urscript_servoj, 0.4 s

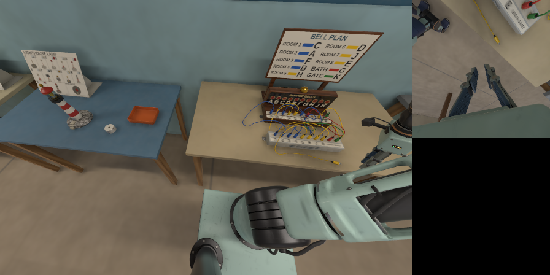R joints 79 33 33 100 -40 55 98, 281 -464 174, -15 -22 -97, 83 -56 0, 22. Torso joints 404. Base. Camera -11 144 687, 54 7 -84, 13 -99 0
servoj([1.3826, 0.5742, 0.5839, 1.7417, -0.7063, 0.9559, 1.7102])
rq_move(215)
set_torso([0.404])
set_base([0.000, 0.000, 0.0000])

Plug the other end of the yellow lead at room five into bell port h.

servoj([1.0261, 0.6519, 0.3978, 1.8442, -1.2998, 0.8491, 2.0919])
